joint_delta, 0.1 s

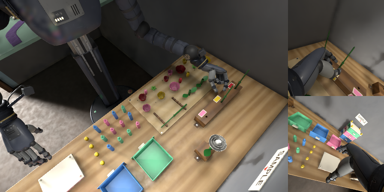R joints 43 82 -63 133 -142 59 -117, 430 -310 214, 0 0 -100, 100 0 0, 96, tips 15 -12 123, 21 106 124, 4 106 125, -13 107 122, -28 104 102. L joints 1 16 17 86 18 -26 65, 592 439 101, 76 -36 -54, -45 -89 -3, 11, tips 15 -28 124, 15 -66 125, 6 -44 73, -10 -40 66, -22 -39 59. Torso joints 820. Base. Camera 772 -32 742, -48 21 -85, 54 84 -10

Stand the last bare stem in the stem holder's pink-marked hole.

R500499500499501500499500 L501485489546424423485501t500500500i500500500m500500500l500500500 B500500500
